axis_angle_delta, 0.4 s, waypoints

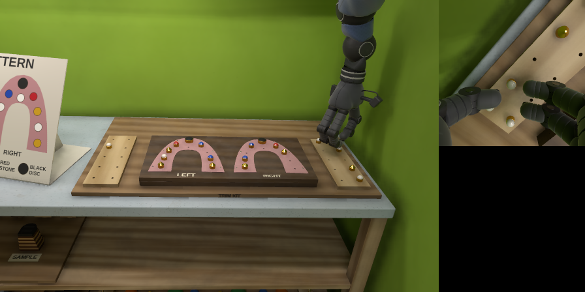R 945 -426 49, 0 0 -100, -90 44 0, 24, tips 0 -25 158, 15 23 160, -15 22 160. Base. Camera 10 -442 484, 82 33 -47, 39 -92 4

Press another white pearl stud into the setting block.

position: 0.0 0.0 -0.5; rotation: -0.71 -0.63 0.31 0.4; gripper: 2.5; thumb: 0.0 0.0 0.1; index: 0.0 0.0 0.0; middle: 0.0 0.0 0.0
base: 0.0 0.0 0.0
